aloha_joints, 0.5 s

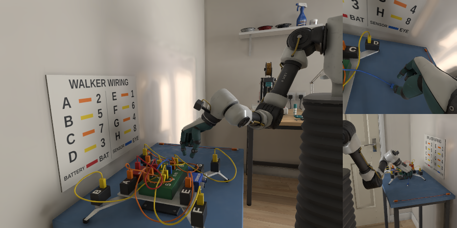R joints 19 15 87 -24 -93 95, 484 -443 64, 26 -3 -97, -12 -99 0, 9, tips 15 30 124, 16 63 126, 6 44 75, -10 40 66, -21 40 59. Torso joints 369. Base. Camera 1045 -26 324, -74 -65 -16, -65 76 -4
[0.332, 0.265, 1.517, -0.411, -1.628, 1.655, 0.09, 0.015, 0.030, 0.124, 0.016, 0.063, 0.126, 0.006, 0.044, 0.075, -0.010, 0.040, 0.066, -0.021, 0.040, 0.059, 0.369, 0.000, 0.000, 0.000]

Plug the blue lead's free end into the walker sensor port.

[0.312, 0.252, 1.456, -0.423, -1.556, 1.694, 0.09, 0.015, 0.030, 0.124, 0.015, 0.064, 0.126, 0.006, 0.044, 0.075, -0.010, 0.040, 0.067, -0.022, 0.039, 0.058, 0.369, 0.000, 0.000, 0.000]
